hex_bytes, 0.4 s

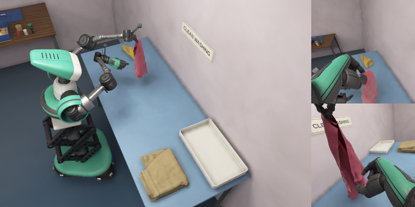R -209 1252 1440, 69 54 49, 66 -18 -73, 18, tips 15 24 125, 15 70 125, 6 43 75, -10 40 66, -22 39 60. L -115 1047 1447, 45 84 30, 49 5 -87, 0, tips 16 -43 122, 17 -53 123, 7 -45 63, -10 -43 56, -22 -42 51. Base. Camera 2320, 2 77 63, 100 -2 0

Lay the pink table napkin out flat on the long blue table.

8087EE851800800800CF6800800800800800800800800800800800800800800800800800800800800800FFF800800800800800800800800800800800800800800800800800800
